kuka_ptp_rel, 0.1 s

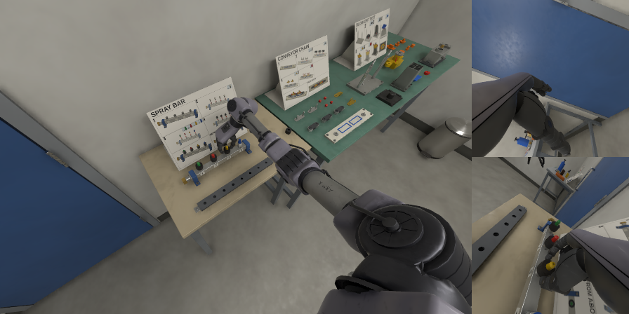R joints 37 31 57 61 -90 -78, 557 -453 938, 0 -1 -100, 44 90 -1, 19, tips 15 23 124, 23 70 126, 5 43 74, -11 40 66, -27 38 59. L joints -10 24 110 154 41 -161, 502 376 929, 42 55 -72, -89 9 -45, 96, tips 15 12 123, 26 -105 124, 5 -106 125, -16 -106 122, -40 -102 103. Torso joints 554. Base. Head -53 56. Camera 203 -57 1655, 34 -45 -83, -80 -60 0

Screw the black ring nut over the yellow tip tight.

R: PTP_REL {A1 3.45, A2 -0.83, A3 -5.68, A4 -1.92, A5 -1.33, A6 -5.62}
R: GRIP(19.5)
L: PTP_REL {A1 0.06, A2 0.01, A3 -0.03, A4 0.03, A5 0.01, A6 -0.03}
